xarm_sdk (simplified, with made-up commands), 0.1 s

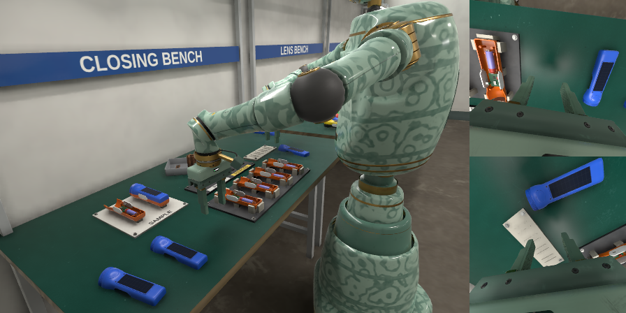R 407 -209 73, 1 0 -100, -74 68 -1, 53. L 488 389 73, -1 -1 -100, 47 88 -1, 53. Base. Camera 248 1013 452, 25 -90 -35, -97 -25 -5
right.set_servo_cartesian([406.6, -208.6, 73.3, -179.7, 0.2, -132.5])
right.set_gripper_position(410)
left.set_servo_cartesian([487.8, 389.4, 73.0, -179.3, -0.2, 151.7])
left.set_gripper_position(410)
base.move(0.0, 0.0, 0.0)

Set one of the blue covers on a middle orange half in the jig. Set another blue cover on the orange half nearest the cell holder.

right.set_servo_cartesian([423.9, -263.4, 70.8, -179.7, -0.4, -114.5])
left.set_servo_cartesian([495.3, 423.1, 71.5, -179.8, -0.1, 154.2])
base.move(0.1, 0.0, 0.0)
